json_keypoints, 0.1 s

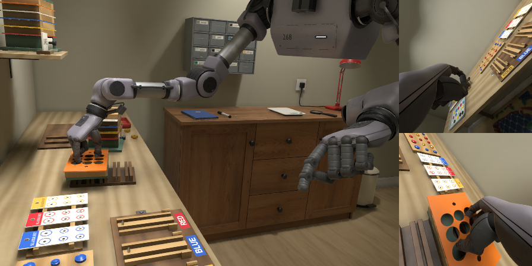R 660 -284 56, -10 1 -100, 97 24 -9, 23, tips 14 19 124, 23 69 125, 5 44 63, -12 42 56, -28 39 51. L 472 388 185, 43 30 -85, -90 25 -36, 0, tips 32 -78 94, 26 -110 121, 5 -40 64, -11 -38 59, -27 -36 54. Base. Camera 927 622 396, -58 -77 -26, -81 59 5
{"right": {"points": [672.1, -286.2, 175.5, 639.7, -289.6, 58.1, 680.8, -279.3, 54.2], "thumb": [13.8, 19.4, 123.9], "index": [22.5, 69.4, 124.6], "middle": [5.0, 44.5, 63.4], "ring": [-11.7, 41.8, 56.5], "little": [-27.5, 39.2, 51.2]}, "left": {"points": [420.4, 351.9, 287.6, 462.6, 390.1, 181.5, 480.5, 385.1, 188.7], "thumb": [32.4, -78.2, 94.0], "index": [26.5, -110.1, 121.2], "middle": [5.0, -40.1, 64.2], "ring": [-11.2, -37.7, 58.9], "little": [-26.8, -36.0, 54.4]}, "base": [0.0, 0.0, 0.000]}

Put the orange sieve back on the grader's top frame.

{"right": {"points": [669.3, -292.9, 212.5, 644.2, -294.5, 94.4, 670.9, -287.9, 91.9], "thumb": [16.0, 35.8, 120.4], "index": [21.6, 54.5, 120.8], "middle": [5.0, 45.4, 62.5], "ring": [-11.6, 42.7, 55.6], "little": [-27.3, 39.3, 51.1]}, "left": {"points": [420.5, 351.8, 287.7, 462.7, 390.1, 181.6, 480.7, 385.0, 188.7], "thumb": [32.3, -78.2, 94.0], "index": [26.7, -109.6, 121.0], "middle": [5.0, -39.9, 65.0], "ring": [-10.8, -37.7, 58.9], "little": [-26.9, -36.0, 54.3]}, "base": [0.1, -0.2, 0.000]}
